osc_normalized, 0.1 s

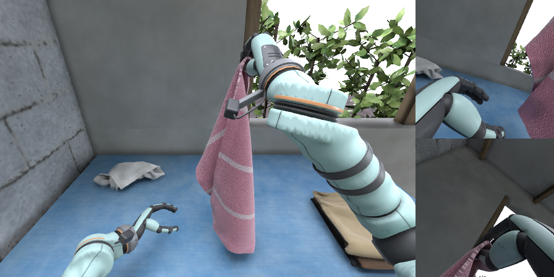R 582 -75 1345, 93 18 -33, 34 -3 94, 0, tips 14 33 104, 18 42 103, 3 39 106. L 548 96 934, 22 -91 -35, -98 -20 -10, 48, tips 13 -11 105, 18 -69 105, 4 -74 105. Base. Head 0 20. Camera 158 0 1394, 89 0 -46, 0 -100 0

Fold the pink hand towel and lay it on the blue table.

[0.000, 0.000, 0.000, 0.000, 0.000, 0.000, 1.00, 0.000, 0.000, 0.000, 0.000, 0.000, 0.000, 0.000, 0.000, 0.000, -0.008, -0.008, -0.026, -0.039, 0.034, 0.006, -0.40, 0.000, 0.000, 0.000, 0.000, 0.000, 0.000, 0.000, 0.000, 0.000, 0.000, 0.000, 0.000, 0.000, 0.000]
